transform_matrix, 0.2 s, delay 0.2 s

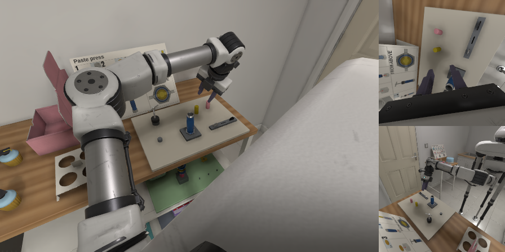R 604 -505 1034, 40 -8 -91, -91 -18 -38, 39. Camera 229 -57 1410, 53 -51 -68, -69 -72 0
matrix: 0.132 -0.906 0.403 0.604 -0.980 -0.179 -0.083 -0.505 0.147 -0.384 -0.912 1.034; gripper: 0.039

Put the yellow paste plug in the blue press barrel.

matrix: 0.623 -0.499 0.602 0.636 -0.547 -0.828 -0.121 -0.530 0.559 -0.254 -0.789 0.990
